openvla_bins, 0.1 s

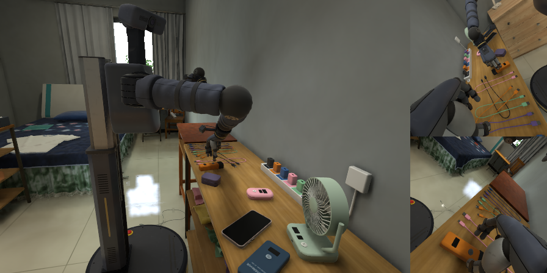R 34 99 1015, -3 96 29, -35 -28 89, 47, tips 15 16 124, 24 78 125, 6 78 125, -10 40 66, -21 39 60. L -6 -183 1245, -3 96 28, -48 -26 84, 28, tips 15 -17 124, 15 -76 125, 7 -43 74, -10 -40 66, -21 -39 60. Base. Camera 442, 3 -96 -28

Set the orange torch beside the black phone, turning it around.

128 135 130 128 128 128 125 128 128 128 128 128 128 128 128 128 128 128 128 128 128 128 128 128 128 128 128 128 74 128 128 128 128 128 128 128 128 128 128 128 128 128 128 128 128 128 128
